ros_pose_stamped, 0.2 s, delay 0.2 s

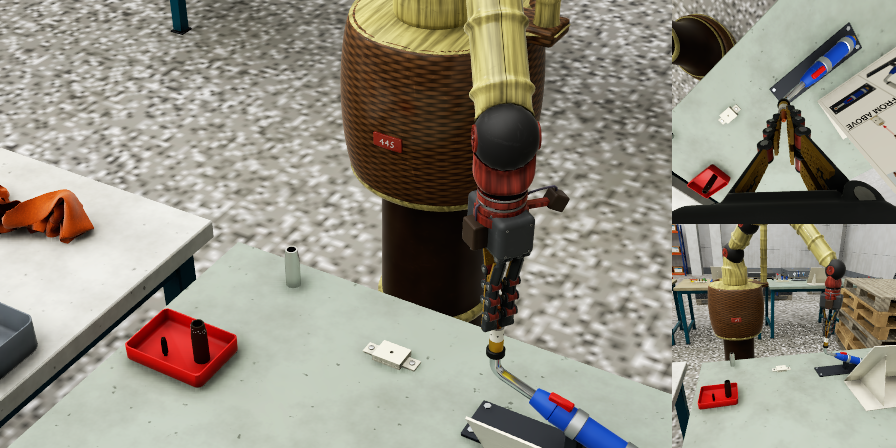R 607 427 222, 0 0 -100, 55 83 0, 8. Base. Camera 1686 933 1209, -67 -47 -58, -56 83 -3
pose: {position: {x: 0.6071, y: 0.4273, z: 0.2223}, orientation: {x: 0.288, y: 0.958, z: 0.000, w: 0.000}}
gripper: {position: 0.0079}
base: {forward: 0.0000, left: 0.0000, turn_left: 0.000}

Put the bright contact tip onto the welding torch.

pose: {position: {x: 0.6011, y: 0.4245, z: 0.2193}, orientation: {x: 0.718, y: 0.696, z: 0.000, w: 0.000}}
gripper: {position: 0.0000}
base: {forward: 0.0001, left: 0.0001, turn_left: 0.000}
